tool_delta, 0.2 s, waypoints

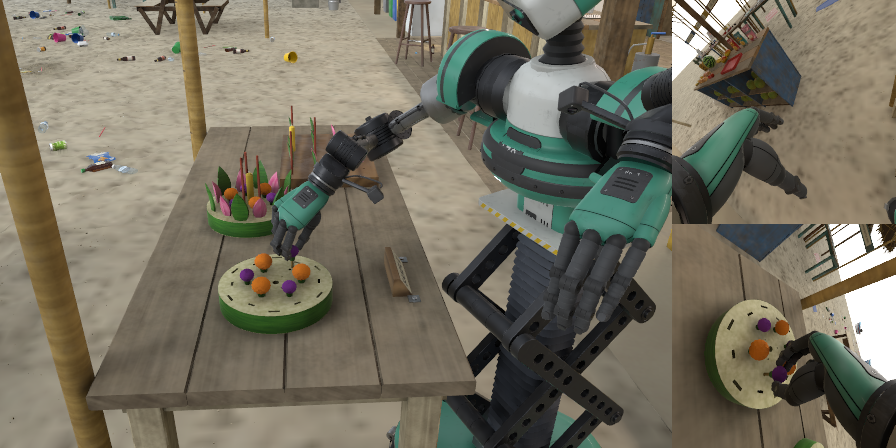R -86 552 982, -25 94 23, -66 1 -75, 22, tips 15 26 124, 24 64 125, 6 62 126, -10 41 62, -22 39 57. L 260 331 504, 1 100 0, 73 0 69, 96, tips 15 12 123, 21 -106 124, 4 -106 125, -13 -107 122, -28 -104 102. Base. Camera 612, 0 45 89, 100 0 0

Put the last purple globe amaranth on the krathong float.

R498501504500500500485t500503500i500500500m500498499r500500500l500500500 L500500500 B500500500
